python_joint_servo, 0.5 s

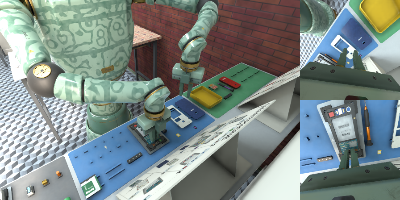R joints 67 4 -86 66 92 -97 92, 483 4 30, 0 -1 -100, 0 100 -1, 7. L joints 81 46 -94 108 103 -94 33, 434 204 112, 1 0 -100, 87 50 1, 20. Torso joints 369. Base. Camera 793 -236 542, -62 45 -64, 59 80 -1
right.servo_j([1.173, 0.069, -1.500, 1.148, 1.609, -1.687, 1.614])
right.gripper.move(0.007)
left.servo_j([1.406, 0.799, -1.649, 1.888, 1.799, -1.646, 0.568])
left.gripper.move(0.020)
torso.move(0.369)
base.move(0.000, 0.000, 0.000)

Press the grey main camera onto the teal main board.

right.servo_j([1.166, 0.063, -1.501, 1.134, 1.600, -1.677, 1.603])
right.gripper.move(0.005)
